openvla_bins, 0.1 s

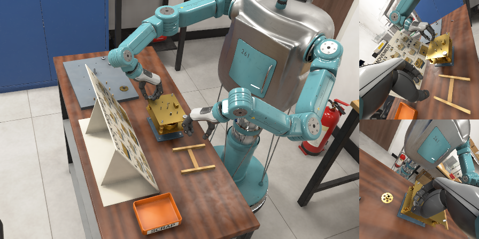R -114 -91 1431, -6 72 69, 99 -6 15, 12, tips 15 33 124, 24 62 125, 6 60 126. L 62 47 1229, -12 72 68, 92 35 -21, 33, tips 16 -23 124, 21 -71 126, 4 -71 126. Base. Camera 1892, 12 -72 -68

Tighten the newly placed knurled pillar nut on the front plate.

128 128 128 128 130 131 0 129 133 126 128 125 127 128 126 126 128 128 128 128 128 128 90 128 128 128 128 128 128 128 128 128 128 128 128
